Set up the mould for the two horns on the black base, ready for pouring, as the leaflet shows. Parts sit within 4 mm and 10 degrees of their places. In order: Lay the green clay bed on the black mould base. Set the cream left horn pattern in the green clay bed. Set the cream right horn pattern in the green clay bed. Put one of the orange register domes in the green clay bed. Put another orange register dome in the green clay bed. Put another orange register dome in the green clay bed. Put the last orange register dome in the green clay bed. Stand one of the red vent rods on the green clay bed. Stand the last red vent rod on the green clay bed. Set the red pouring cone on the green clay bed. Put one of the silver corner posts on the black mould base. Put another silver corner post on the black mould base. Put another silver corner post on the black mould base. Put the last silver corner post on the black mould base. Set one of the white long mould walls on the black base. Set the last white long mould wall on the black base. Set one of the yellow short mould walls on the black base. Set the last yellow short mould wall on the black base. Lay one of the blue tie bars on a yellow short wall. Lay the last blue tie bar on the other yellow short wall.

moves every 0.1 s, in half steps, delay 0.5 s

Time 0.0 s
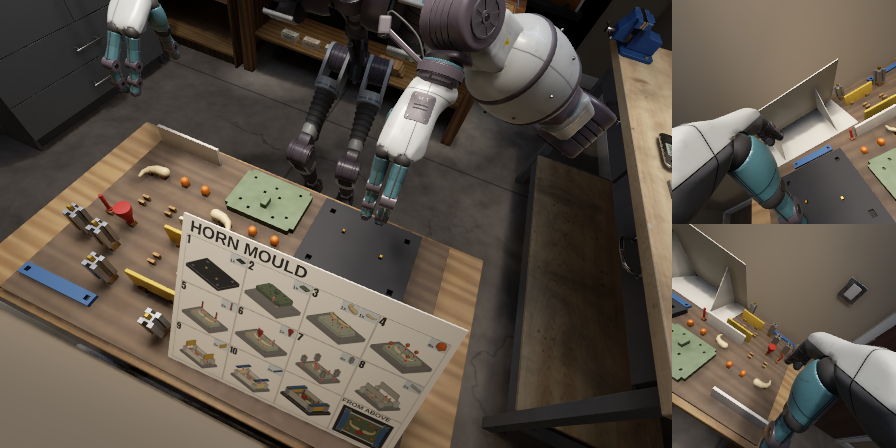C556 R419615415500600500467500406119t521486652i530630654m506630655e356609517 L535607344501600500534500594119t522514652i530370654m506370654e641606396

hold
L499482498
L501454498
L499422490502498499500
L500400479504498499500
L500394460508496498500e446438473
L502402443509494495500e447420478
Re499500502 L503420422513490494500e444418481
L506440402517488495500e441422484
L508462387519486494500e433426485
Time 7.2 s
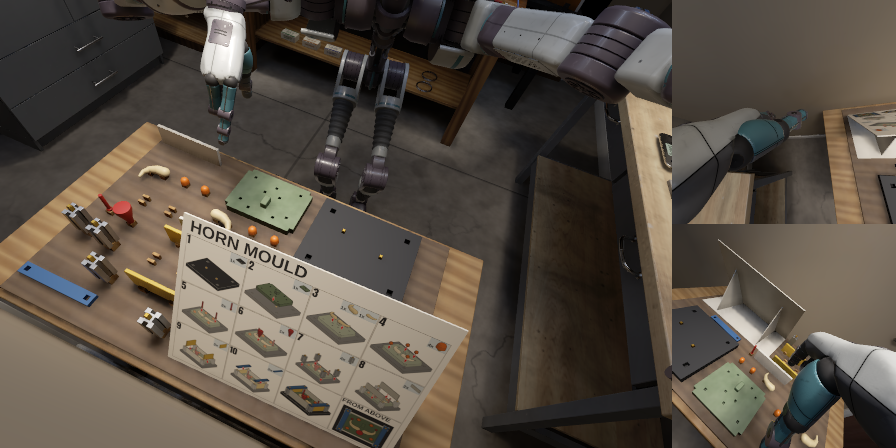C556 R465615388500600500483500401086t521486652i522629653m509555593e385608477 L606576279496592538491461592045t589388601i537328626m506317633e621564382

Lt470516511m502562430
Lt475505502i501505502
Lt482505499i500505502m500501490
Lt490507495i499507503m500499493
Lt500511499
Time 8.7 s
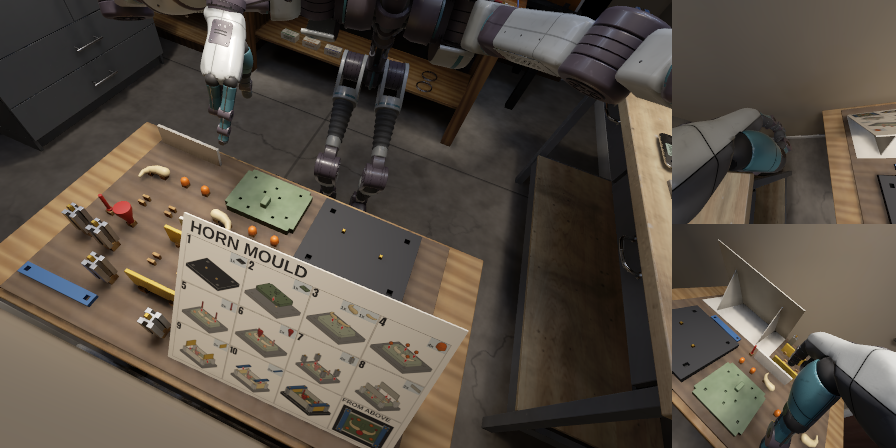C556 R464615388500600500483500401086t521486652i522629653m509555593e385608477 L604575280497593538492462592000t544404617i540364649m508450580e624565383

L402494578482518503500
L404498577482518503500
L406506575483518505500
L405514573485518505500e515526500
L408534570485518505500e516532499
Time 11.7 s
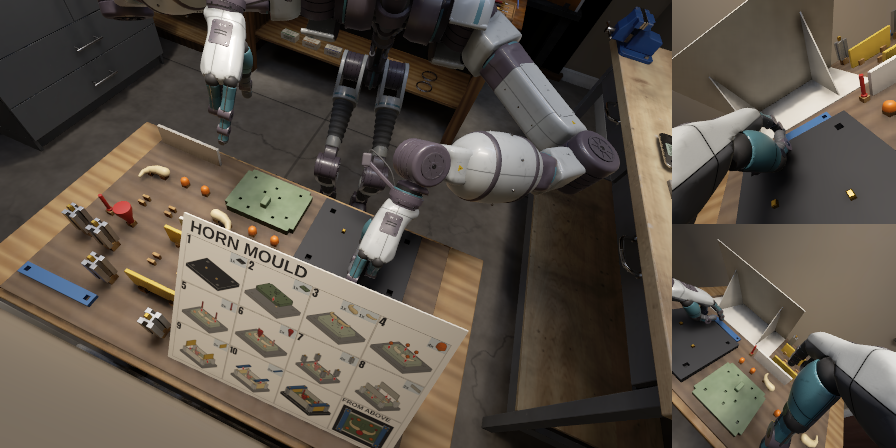C556 R465615388500600500483500401086t521486652i522629653m509555593e385608477 L537663331495600492534509593000t544404617i540364649m508450580e660628389

L502498501
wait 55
L500502500
L499508498
L499512496
L499512496
L499510496
L497510497
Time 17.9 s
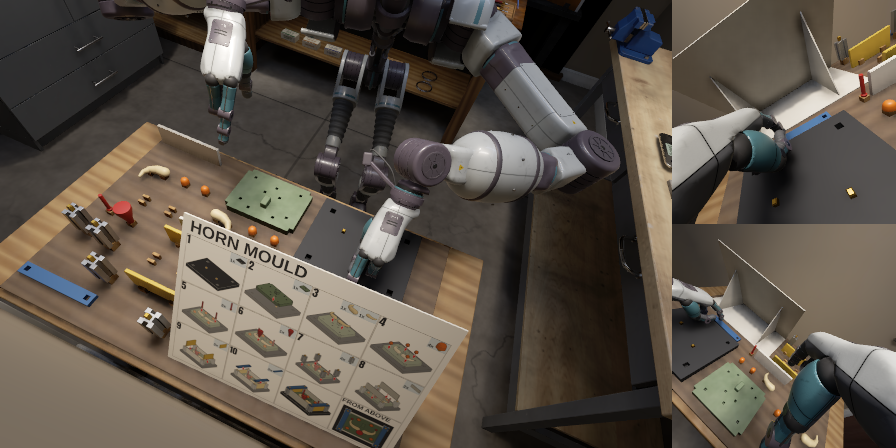C556 R465615388500600500483500401086t521486652i522629653m509555593e385608477 L537663332495600492534509593000t544404617i540364649m508450580e660628389

L497512497
L499510498
L500510500
L500508500
L500510500
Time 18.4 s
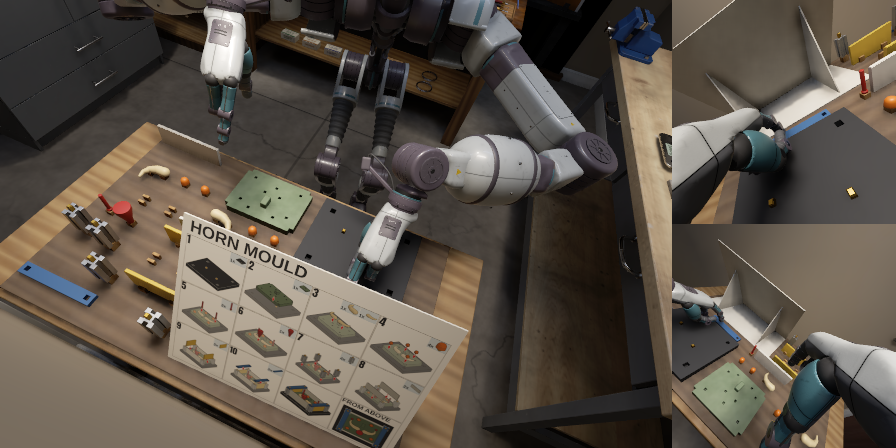C556 R465615388500600500483500401086t521486652i522629653m509555593e385608477 L537666331496600492534509594000t544404617i540364649m508450580e659630389

L500510500
L500512500
L500500500
hold
hold
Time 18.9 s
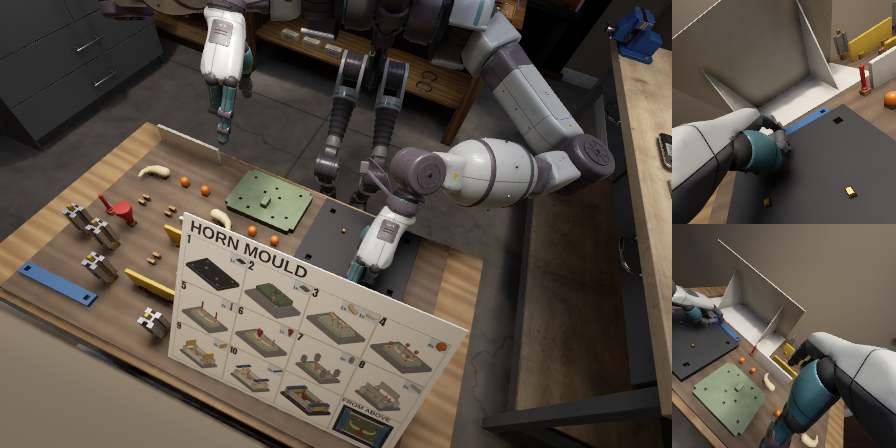C556 R465615388500600500483500401086t521486652i522629653m509555593e385608477 L537668330495600492534510593000t544404617i540364649m508450580e659631390

Li500501501
hold
hold
hold
L500506500
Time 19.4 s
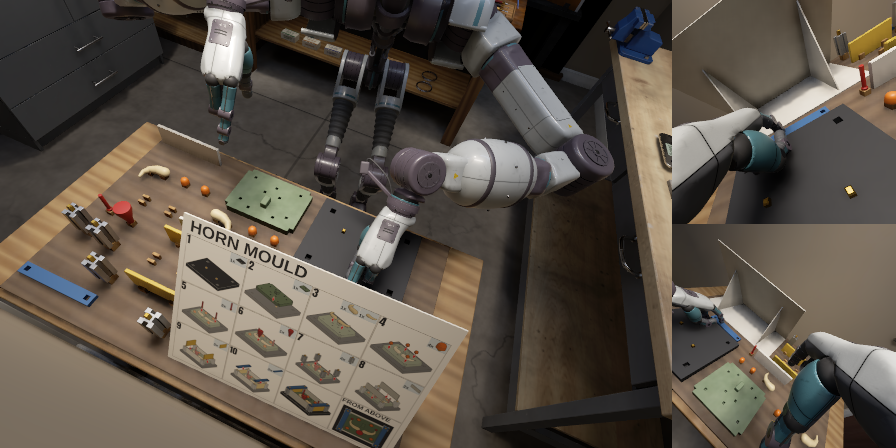C556 R465615388500600500483500401086t521486652i522629653m509555593e385608477 L537668330495599491534510593000t544404617i540363649m508450580e659631390

L500510500
hold
L502508499
L503508497i501502500
L507508496
L511508495503500497500
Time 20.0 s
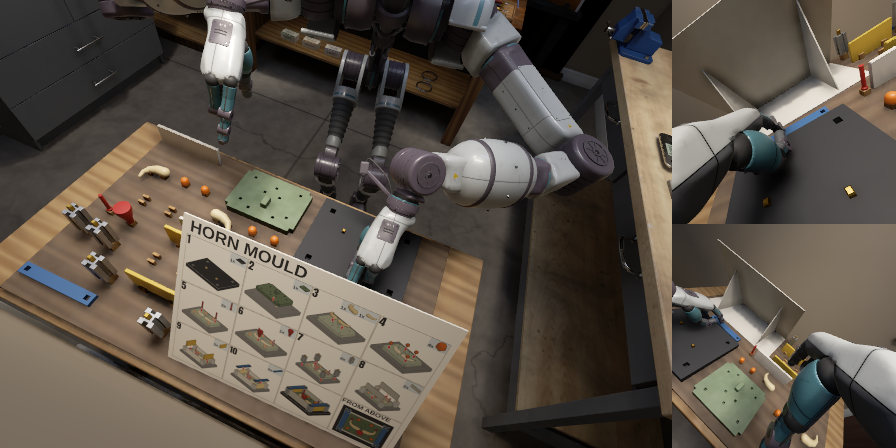C556 R465615388500600500483500401086t521486652i522629653m509555593e385608477 L537668330495599491534510593000t544404617i540363650m508450580e659632390

L517506493i499503501
L522506491
L526506488i497504502
L528506487
L533506486i497505502
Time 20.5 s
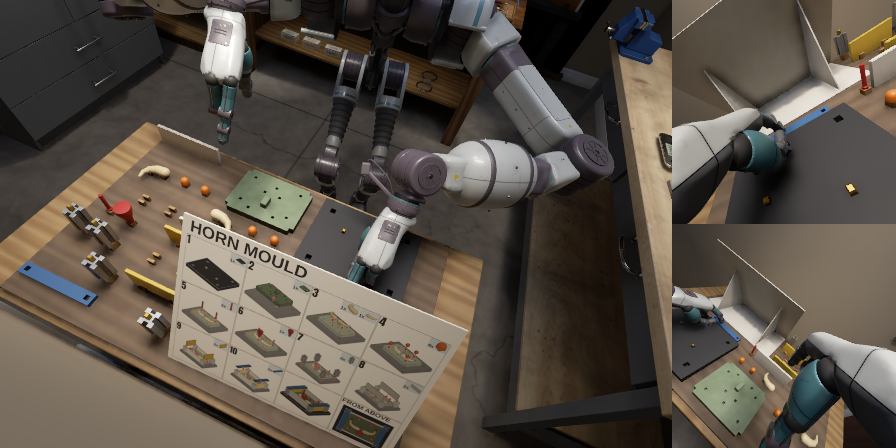C556 R465615388500600500483500401086t521486652i522629653m509555593e385608477 L538669330495599490534511593000t544404617i542363649m508450580e660632390

L537506485i497505502e522492512
L541506483i497505502e525488513
L545508482i497505502
L549508481
L554508479
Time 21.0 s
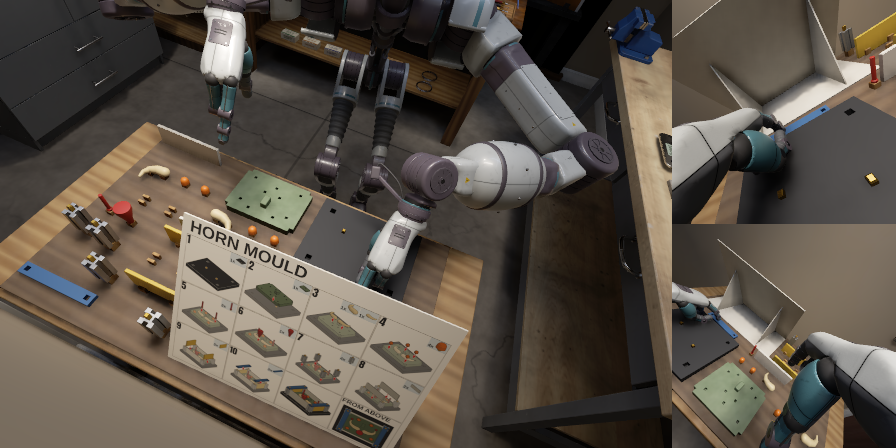C556 R465615388500600500483500401086t521486652i522629653m509555593e385608477 L544669328495599491535511593000t544404617i541362649m508450580e665632393

L558508476i497505502
L558508476
L558508476e529486519
L560508476
L558508476
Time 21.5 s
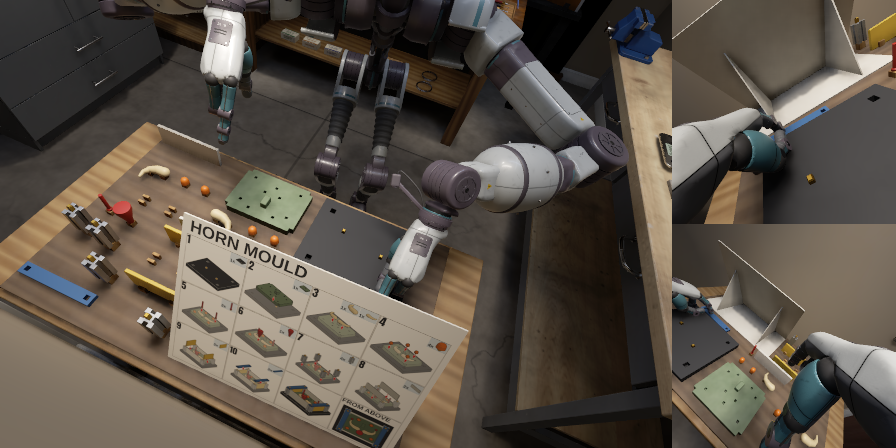C556 R465615388500600500483500401086t521486652i522629653m509555593e385608477 L554669324495599490535511593000t544404617i540364649m508450580e671630397

L554508479i499504502
L549508481
L545508482
L535510485
L524510491
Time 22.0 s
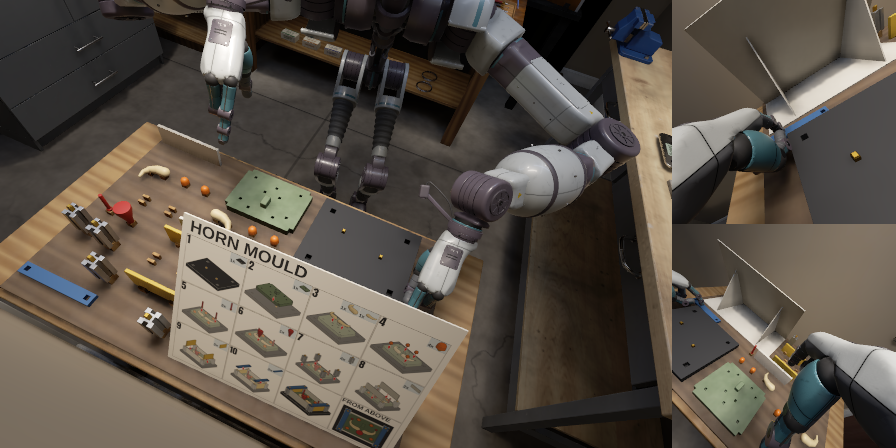C556 R465615388500600500483500401086t521486652i522629653m509555593e385608477 L567668318495599490535511593000t544404617i539364650m508450580e680628402

hold
Li498504501
L503510497
hold
L504508499
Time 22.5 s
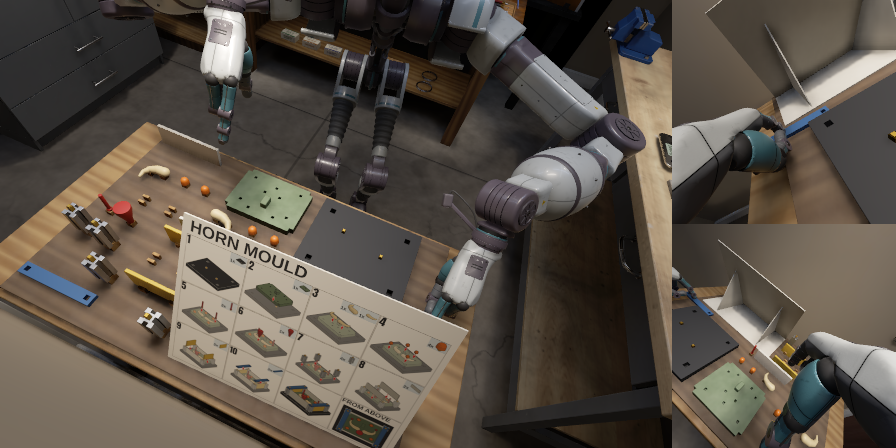C556 R465615388500600500483500401086t521486652i522629653m509555593e385608477 L578668314494599490535511593000t544404617i540364650m508450580e685627407

hold
hold
hold
hold
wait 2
Li497504502
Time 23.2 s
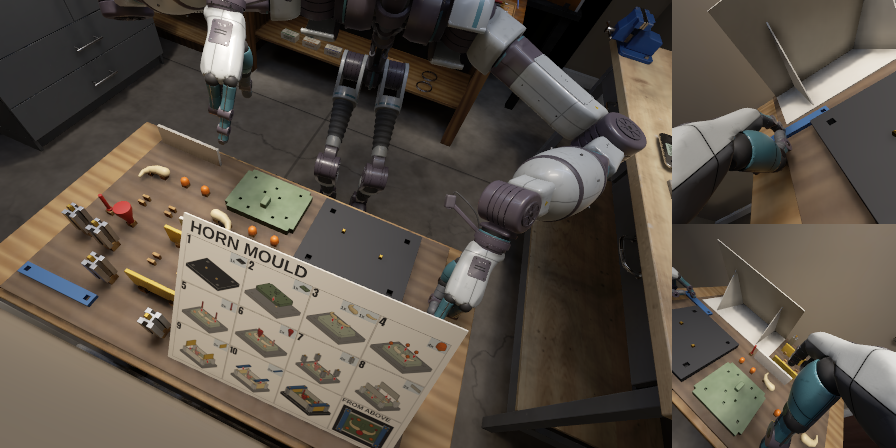C556 R465615388500600500483500401086t521486652i522629653m509555593e385608477 L578668314495599490535511593000t544404617i540364650m508450580e686627408

hold
hold
hold
hold
hold
hold
hold
hold
Li498504501
hold
hold
hold
hold
hold
hold
hold
hold
hold
Li498505502
hold
hold
hold
hold
hold
hold
Li499504502
hold
hold
hold
Li498504501
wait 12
Li497504501
hold
hold
hold
Li498505502
hold
hold
hold
Li499505502
hold
hold
hold
hold
hold
hold
hold
Li499504502
hold
hold
Li498504502
hold
hold
Li498503501
hold
hold
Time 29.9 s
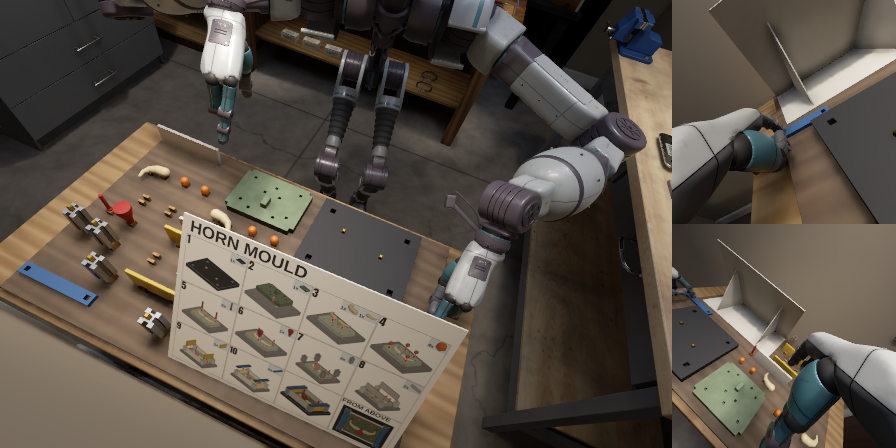C556 R465615388500600500483500401086t521486652i522629653m509555593e385608477 L579668314495599490535511593000t544404617i540364650m508450580e686627408

hold
hold
hold
hold
hold
Li499504501
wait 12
Li498503502
hold
hold
Li499503501
Li499502500
hold
Li499503501
hold
hold
hold
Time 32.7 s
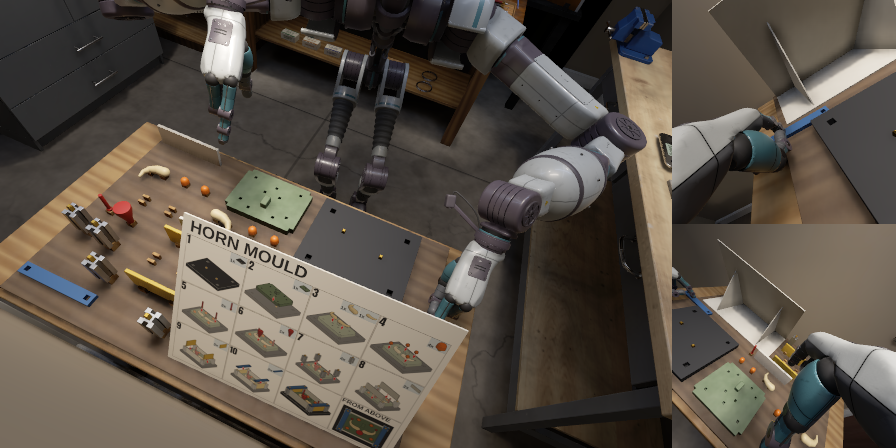C556 R465615388500600500483500401086t521486652i522629653m509555593e385608477 L579668314495599490535511593000t544404617i540364650m508450580e686627408

hold
Li498504501
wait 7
Li499504502
hold
hold
hold
hold
Li498504502
hold
hold
hold
Li499503501
hold
hold
hold
hold
hold
hold
Li498503501
R503500495500502500500t500502501i500491502 L501506498
R516496483498508501500t500505501i500487502 L501494498
R532494467498514501500t500508501i500485501 L501478498i499503500e498484494
R548498452496520501500t500511501i500488500 L501458498e498474492
R551510447497524503500t500512501i500490500 L503438497502502499500i501498499e498470492
R546538453495522504500i500490500 L505416494500508500500e498466492
R536568462497516503500t500505498i500489500 L507402488500514500500i501497500e497460490
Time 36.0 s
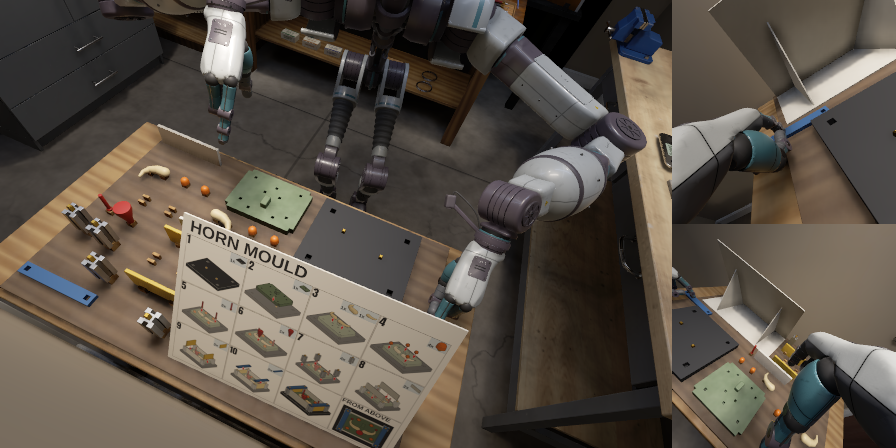C556 R465615388500600500483500401085t521486652i522628653m509555593e385608477 L579668314495599490535511593000t544404617i540364650m508450580e686627408

R525590473496512501500t500506499i500489500 L509400481500522500500
R516598483498508501500t500509499i500489500 L513412475500530500500
R512602490498504501500t500510500i500489500 L518434469498534501500
R508602493498502501500t500511500i500496500 L519452467498536501500
R503594497498502501500t500511500i500496500 L519472467498536501500
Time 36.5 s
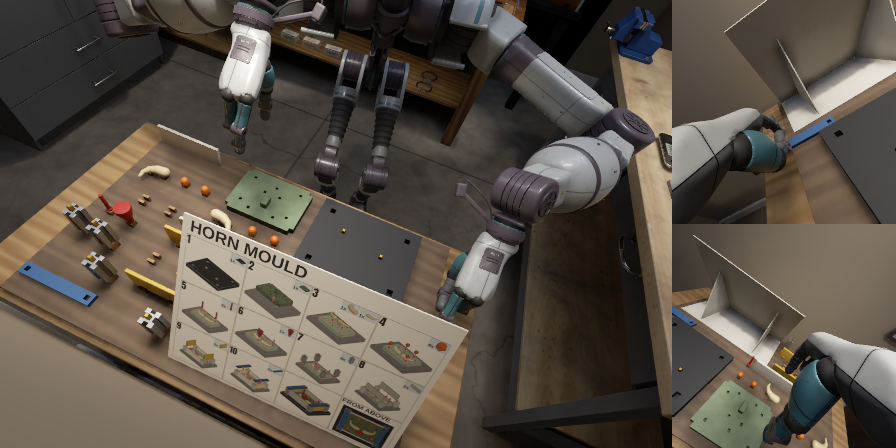C556 R476619375499600497465496406058t522502654i522606654m509555593e394611455 L580653312495600492538510592000t544404617i539365650m508450580e685619406

R501582498t500512500 L517480468498536501500
R500562500t500505500i500501500 L518492469499536502500
R500540500t500507500i501490499m500499498 L518496469501538502500
R500520500t500499500i500499500m499500500 L520502469500536500500e475502480
Rt500502500 L517500468498536501500e470498476
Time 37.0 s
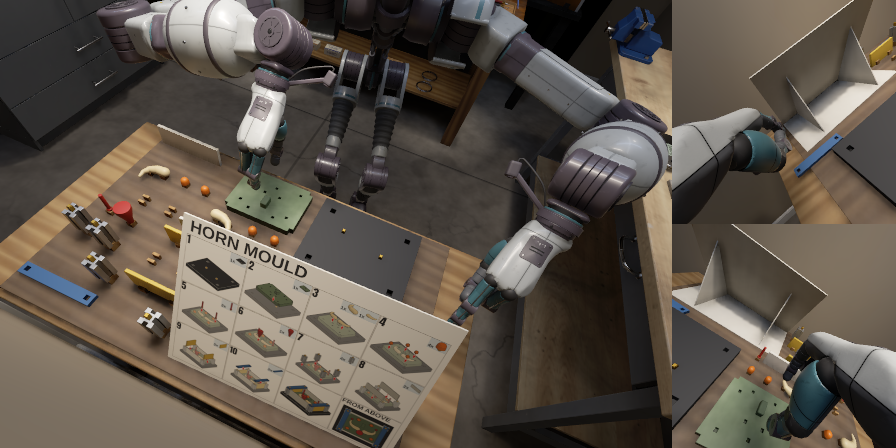C556 R479644372498600496460495408038t522515653i522592654m509555593e395622455 L583635306493599492562510578000t544404617i540364650m508450580e683615403

Rt500504500i500499500 L519502467498536501500
Rt501516497i502486497m500500497 L519504467498536501500
Rt500501500i500501500m501500500 L517506468500536500500
Rt500502500i500501500 L515504468500536500500
Rt499494502i498510502m500500502 L514504471500534500500
